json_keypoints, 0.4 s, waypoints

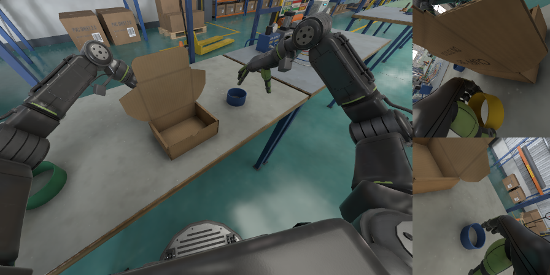R 553 -301 125, 19 -17 -97, 70 71 1, 96, tips 15 -12 123, 21 106 124, 4 106 125, -13 107 122, -28 104 102. L 598 90 65, 25 -4 -97, 17 99 0, 70, tips 15 -4 124, 21 -89 125, 4 -89 125, -12 -84 122, -28 -85 109. Base. Head -12 50. Camera 99 -18 410, 63 -13 -77, -20 -98 0
{"right": {"points": [530.6, -280.7, 240.9, 512.4, -342.6, 124.2, 593.9, -260.0, 125.4], "thumb": [14.9, -12.0, 123.1], "index": [21.1, 105.6, 124.2], "middle": [3.9, 106.3, 125.3], "ring": [-12.5, 106.7, 121.6], "little": [-28.2, 104.4, 102.2]}, "left": {"points": [567.8, 94.8, 181.0, 605.5, 134.2, 64.9, 590.3, 45.4, 64.8], "thumb": [15.4, -4.1, 124.4], "index": [21.2, -88.9, 125.3], "middle": [4.0, -89.3, 125.5], "ring": [-12.4, -83.9, 121.6], "little": [-27.7, -85.2, 108.8]}, "base": [0.0, 0.0, 0.000], "head": [-0.204, 0.868]}

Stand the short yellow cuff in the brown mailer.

{"right": {"points": [530.3, -278.8, 241.5, 512.1, -340.9, 125.0, 593.6, -258.3, 126.1]}, "left": {"points": [480.3, 235.8, 196.6, 515.0, 268.7, 80.3, 504.6, 194.3, 80.4], "thumb": [15.3, -10.3, 124.7], "index": [21.0, -84.8, 125.5], "middle": [4.0, -86.8, 125.3], "ring": [-12.3, -82.8, 121.6]}, "base": [0.0, -0.2, 0.000]}
